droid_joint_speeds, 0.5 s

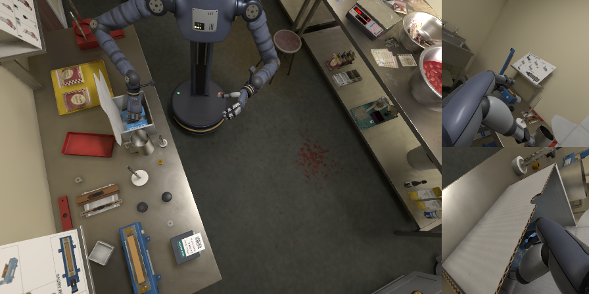R joints 15 67 -36 115 33 -63 20, 462 -384 889, -4 -38 -92, 94 29 -16, 51, tips 15 16 124, 21 81 125, 5 83 125, -12 78 121, -27 87 110. L joints 22 35 -22 116 61 -26 57, 560 77 1170, 20 -96 -17, -94 -15 -29, 96, tips 15 12 123, 21 -106 124, 4 -106 125, -13 -107 122, -28 -104 102. Torso joints 774. Base. Camera 1079 -51 2062, -33 12 -94, 4 99 11

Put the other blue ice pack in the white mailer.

[-0.03, -0.05, -0.03, -0.08, -0.06, 0.06, -0.01, 0.46, -0.003, -0.045, 0.009, 0.001, 0.033, 0.004, 0.001, 0.010, 0.001, 0.001, 0.007, 0.001, 0.001, -0.003, 0.001, 0.01, -0.01, -0.01, -0.01, 0.00, 0.00, 0.00, 0.00, 0.000, 0.000, 0.000, 0.000, 0.000, 0.000, 0.000, 0.000, 0.000, 0.000, 0.000, 0.000, 0.000, 0.000, 0.000, -0.001, 0.000, 0.000, 0.000]
